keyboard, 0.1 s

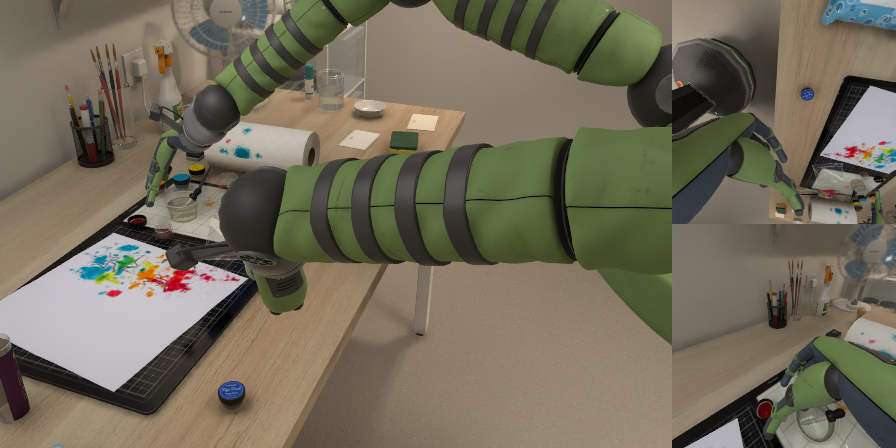R -342 572 1115, -48 87 -14, -28 0 96, 31, tips 16 8 146, 15 74 144, 6 34 80. L -86 423 679, -23 21 95, -34 -93 13, 32, tips 16 -7 146, 15 -73 144, 6 -35 80. Camera 646, 0 50 87, 100 -1 0

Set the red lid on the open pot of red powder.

R> a1 f2 x2 index 0 -1 -1 L> x2
